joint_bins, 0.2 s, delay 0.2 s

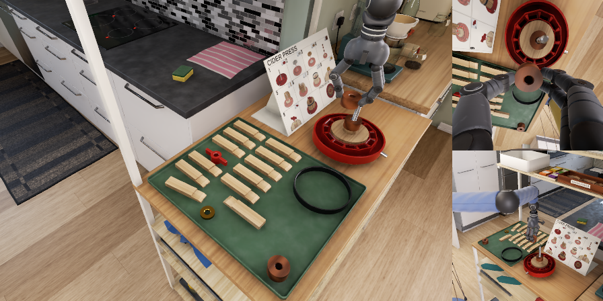R joints 110 55 -121 105 -74 7 -71, 727 -423 250, -1 0 -100, -87 -49 0, 45, tips 0 -34 176, 15 33 178, -15 34 178. Torso joints 898. Base. Camera 295 295 736, 61 -38 -69, -53 -85 -1

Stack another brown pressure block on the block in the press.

128 131 126 122 129 128 119 51 128 128 128 128 128 128 128 128 128 128 128 128 128
